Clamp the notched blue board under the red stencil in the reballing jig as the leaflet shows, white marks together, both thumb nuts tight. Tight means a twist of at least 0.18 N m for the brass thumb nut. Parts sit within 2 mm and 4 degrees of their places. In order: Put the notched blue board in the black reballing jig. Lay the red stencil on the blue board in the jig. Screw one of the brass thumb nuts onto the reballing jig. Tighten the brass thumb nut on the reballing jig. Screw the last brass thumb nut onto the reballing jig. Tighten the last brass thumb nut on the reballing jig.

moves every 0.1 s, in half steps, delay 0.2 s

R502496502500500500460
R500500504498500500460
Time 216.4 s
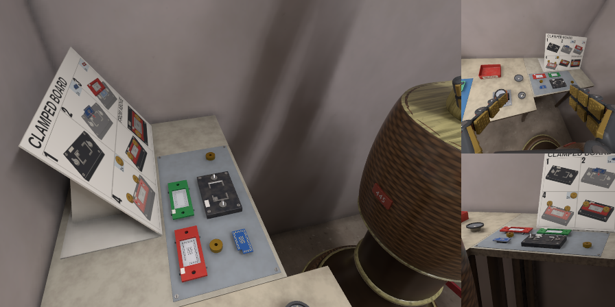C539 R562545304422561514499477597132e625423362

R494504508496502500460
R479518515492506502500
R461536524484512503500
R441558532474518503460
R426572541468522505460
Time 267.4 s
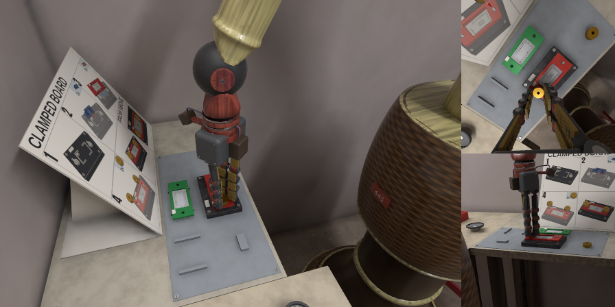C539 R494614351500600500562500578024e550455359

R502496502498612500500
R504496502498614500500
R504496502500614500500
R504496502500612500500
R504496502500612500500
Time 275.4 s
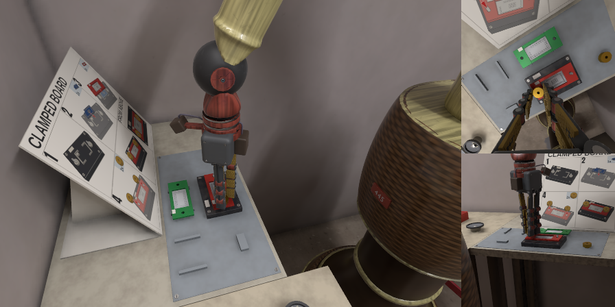C539 R495614351500600500526500596023e551456359

R502498502500606500500
R502498502498606500500
R502498502498606500500
R502498502500606500500
R504498502500606500500
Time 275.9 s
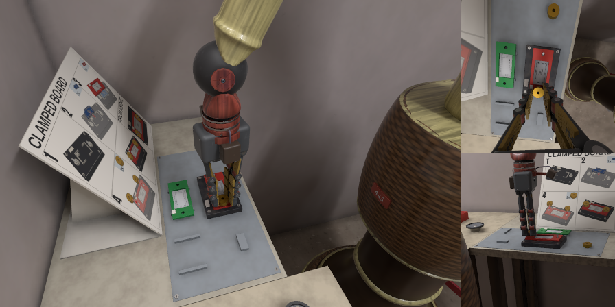C539 R494614351500600500594500533023e551456359

R504496502500606500500
R504496502500606502500
R504496502500606502500
R504496502500606500500
R504496500500606500500
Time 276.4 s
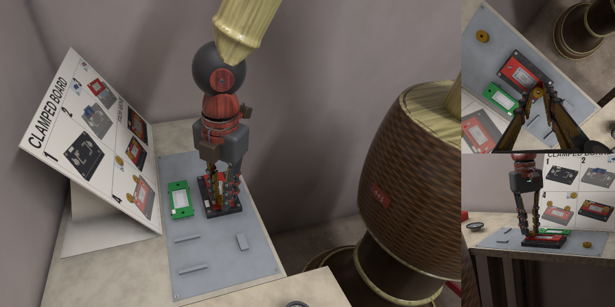C539 R494614351500600500581500441023e551456359

R504496500500606500500
R504496500498606500500
R504496500498606500500
R504496500500606500500
R504496500500606500500
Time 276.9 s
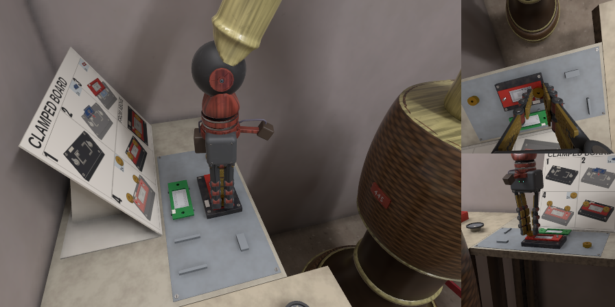C539 R494614352500600500496500400023e551456359

R504496498498606500500
R504496498498606500500
R504496498500606502500
R502496498500600502500
R502496498498590500500
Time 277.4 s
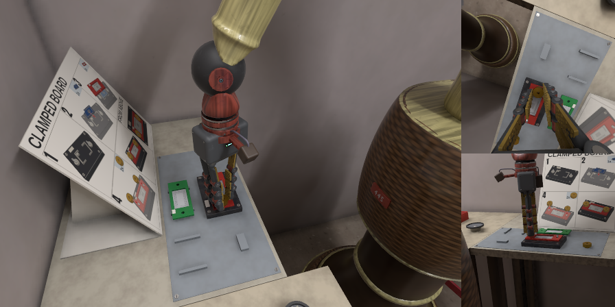C539 R494614352501600500415501447023e551456359

R502496498498586500500
R502496500500584500500
R502496500500582502500
R502496502500582502500
R504496502500584500500
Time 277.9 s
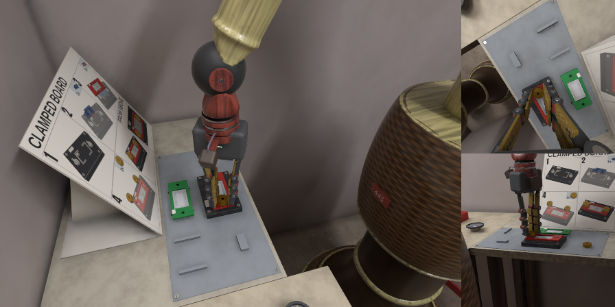C539 R494614351501600500403501524024e551456359

R504496502500584500500
R504496502500584500500
R504496500498584500500
R502496500500566500500
R502498502500534500500
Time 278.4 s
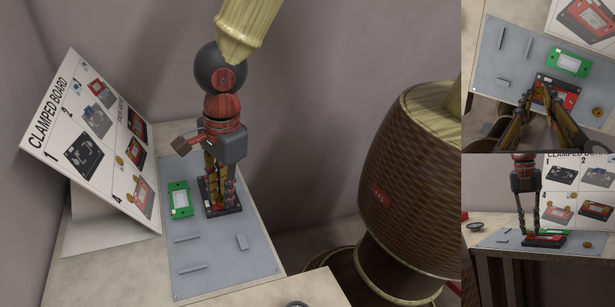C539 R495614351500600500445500584024e551456359

hold
hold
R504498502500500500511
hold
hold
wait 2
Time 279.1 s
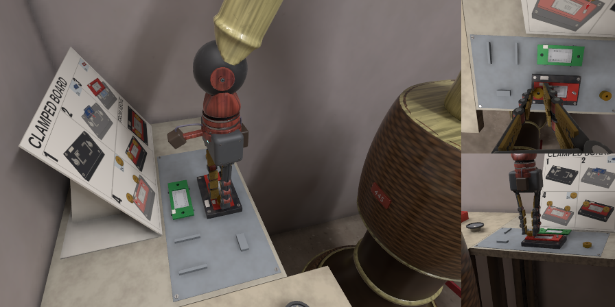C539 R494614351500600500465500594023e551456359

R500496500
R500494500
R500486502500498500500
R500476506500492500500
R497474520500470500500
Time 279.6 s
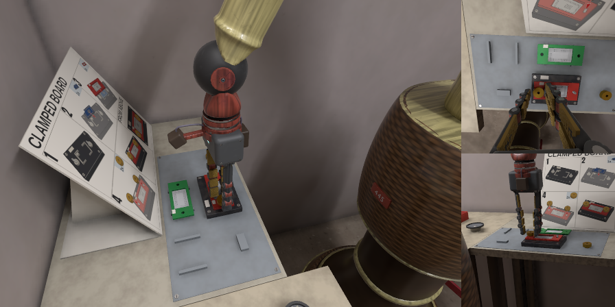C539 R495614351500600500465500594034e551456359

R497478534500446500500
R494488550500424500500
R492494560500408500500
R491498564500400500500
R489498564502398500500
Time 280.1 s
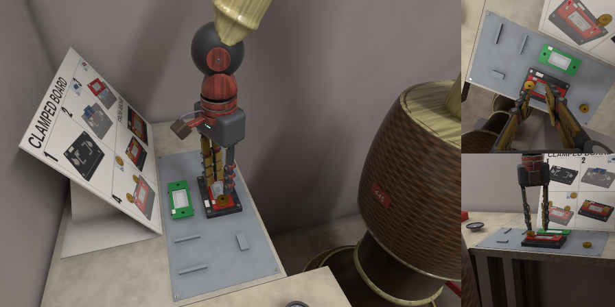C539 R493609359500600500428500569034e553454363

R490498562502398500500
R492496562502398500500
R492496562502398500500
R492496562502398500500
R490498562500398500500
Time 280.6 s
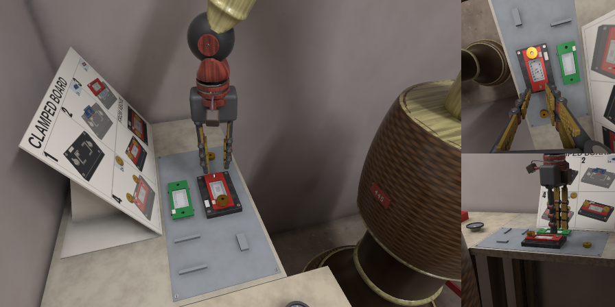C539 R490609376500600500401500483034e552455372

R490498562500398500500
R492498558502402500500
R492498552502412500500
R497512536502438500500
R499524520502464500500
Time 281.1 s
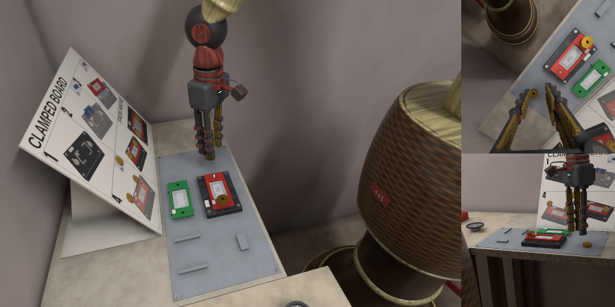C539 R487610392500600499453500412034e550457381

R502526506502484500500
R500516500
R502506498
hold
hold
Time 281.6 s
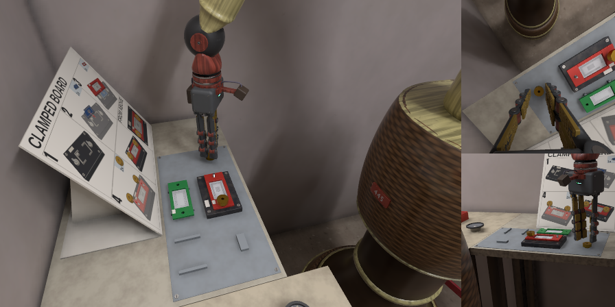C539 R486615396501600500475500403034e547461384

hold
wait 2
R502498496
R502496494
hold
hold
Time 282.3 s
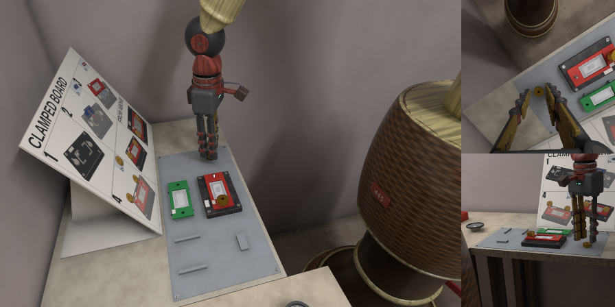C539 R486615396501600500475500403034e547461384

hold
R500498500500486500500
R498498500500474500500
R496498502500472500500
R498500502500478500500
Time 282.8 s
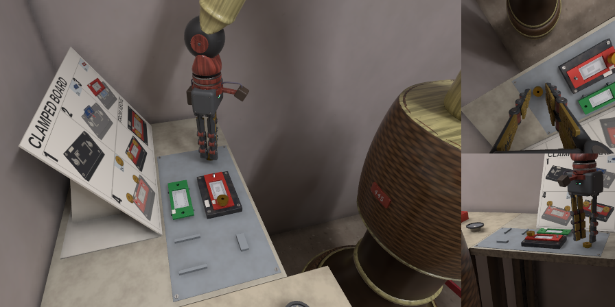C539 R485615395501600500481500402034e547461383

R500508500500486500500
R502516498
R502514498
R500508498
hold
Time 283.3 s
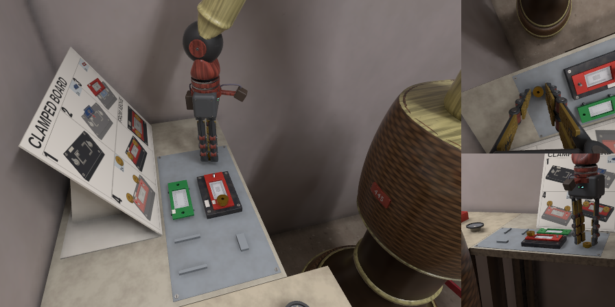C539 R485618396501600500495500400034e545463384

hold
R504496500500500502487
hold
hold
hold
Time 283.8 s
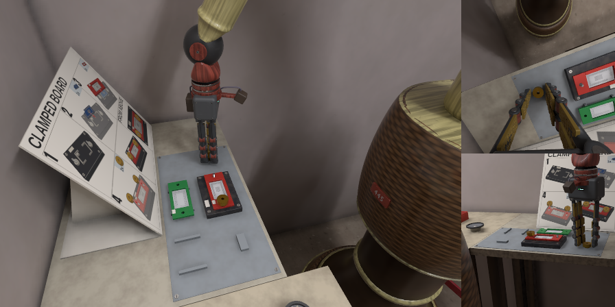C539 R485619396500600500495500400034e545464384

hold
hold
hold
R502496498500500500495
hold
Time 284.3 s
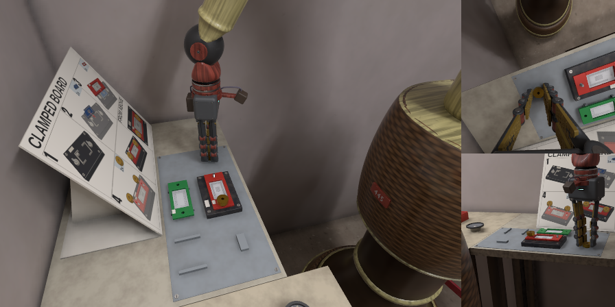C539 R485619396500600500495500400024e545464384

hold
R502488498
R502476498
R502456498
R502442494500494500500
R505450480500474500500
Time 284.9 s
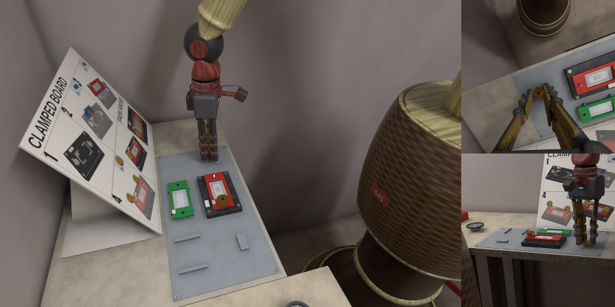C539 R485617396500600500495500400024e546463384

R507470466500452498500
R510488448500428498500
R510494438500412500500
R515498433500404500500
R515498435500406500500
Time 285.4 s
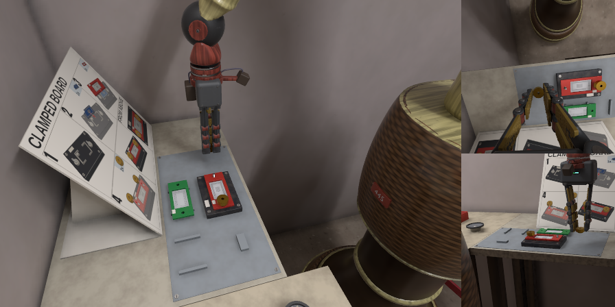C539 R486608389500600500528500404024e550456380

R512500444500418500500
R510504456500436500500
R505508474498462500500
R502510490498484500500
R502506498
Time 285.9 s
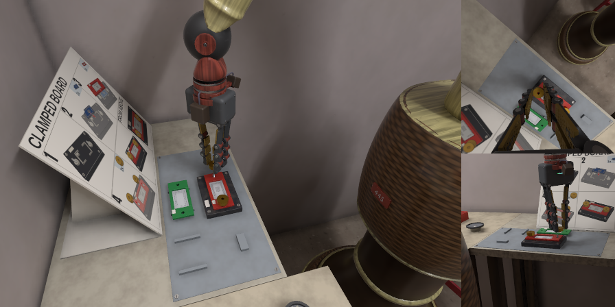C539 R489609374500600501587501451024e551455371

hold
hold
hold
hold
R500498502
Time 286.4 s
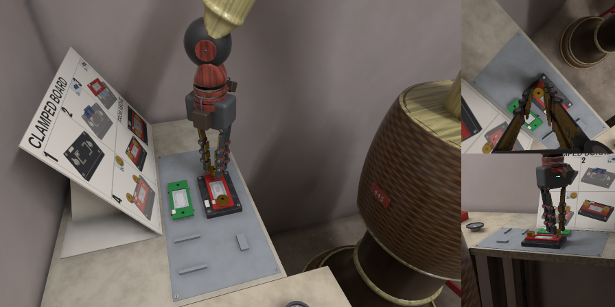C539 R489611372500600500590500457024e550456371

R498500502
R500502502
R502504502
R502504500
R502502500
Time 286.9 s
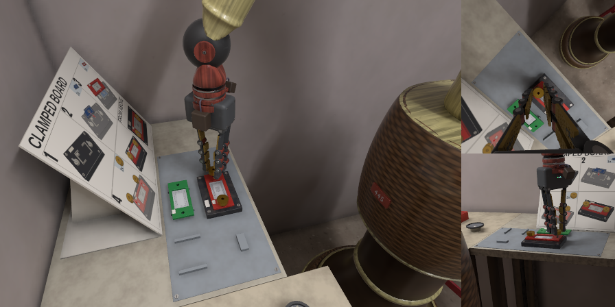C539 R488612373500600500590500457024e550457371

R502500500
R502498500500508500500
R502498500500544500500
R502498500500586500500
R502498500500608500500
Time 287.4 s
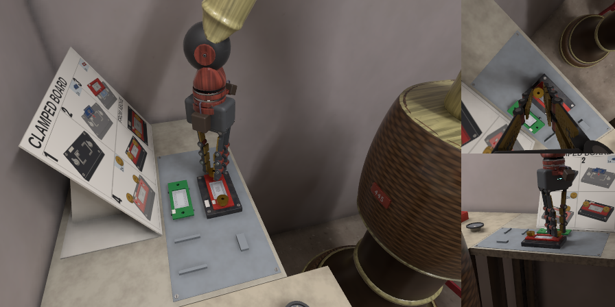C539 R488613373500600500588500452024e549458371

R502498500500610502500
R502498500500610502500
R502498500500612500500
R502498500500612500500
R502496500500610502500
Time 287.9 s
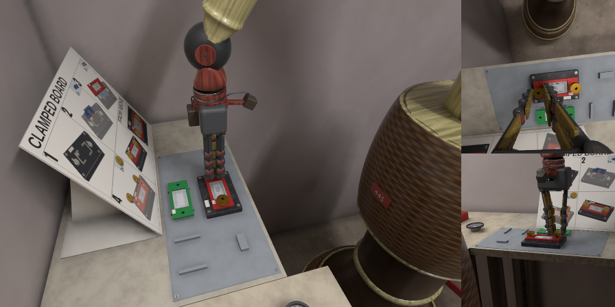C539 R488613373500600500510500400024e549458371

R502496500500610502500
R500496500500612502500
R500496500498612502500
R500496500498612502500
R500496500500612502500
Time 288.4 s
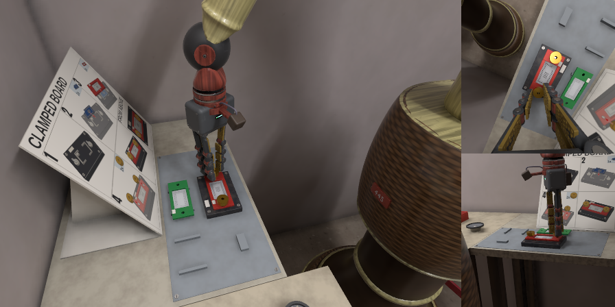C539 R489613373501600500420501440024e549458371

R500496500500610500500
R500496500500610502500
R500496502500612502500
R500496502500612502500
R500496502500610500500
